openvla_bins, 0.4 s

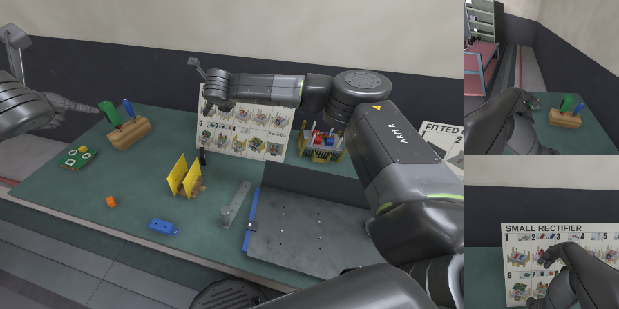R -74 -172 682, -45 36 81, 58 -57 58, 60, tips 15 9 124, 24 84 125, 7 84 126, -10 40 66, -21 40 59. L -389 -114 450, 12 -11 99, 99 11 -11, 53, tips 15 1 125, 15 -92 126, 6 -43 72, -10 -40 64, -21 -39 58. Base. Head -16 47. Camera 632, 0 -68 -73

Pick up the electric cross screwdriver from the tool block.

128 128 128 128 128 128 160 128 128 128 128 128 128 128 128 128 128 128 128 128 128 128 128 128 128 128 128 128 142 128 128 128 128 128 128 128 128 128 128 128 128 128 128 128 150 166 127 128 128
